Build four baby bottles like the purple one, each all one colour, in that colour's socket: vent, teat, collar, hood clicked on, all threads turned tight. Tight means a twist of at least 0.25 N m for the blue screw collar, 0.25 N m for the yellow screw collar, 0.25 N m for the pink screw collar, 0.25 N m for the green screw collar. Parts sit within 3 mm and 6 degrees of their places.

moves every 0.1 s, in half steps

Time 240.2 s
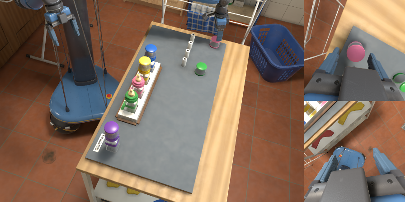C553 R421715488523595477429500430094e362707547 L610759565515599500499500400076e523686573

L492528489
L493540492502502501500
L497544496
L498536499
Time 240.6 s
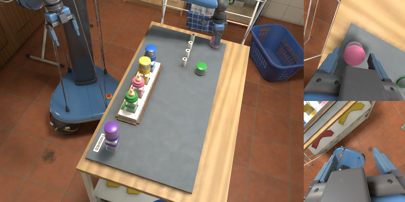C553 R421715488523595477429500430094e362707547 L608767563514599500498501400076e524684571

L500522500
L499510502
hold
hold
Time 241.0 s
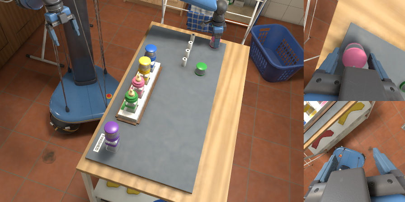C553 R421715488523595477429500430094e362707547 L608770563515599500498500400076e526683571

L500498500500500500467
hold
hold
hold
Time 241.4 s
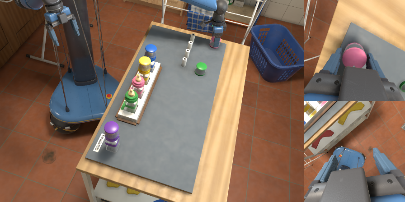C553 R421715488523595477429500430094e362707547 L608770563515599500498501400058e526683571

hold
hold
hold
hold
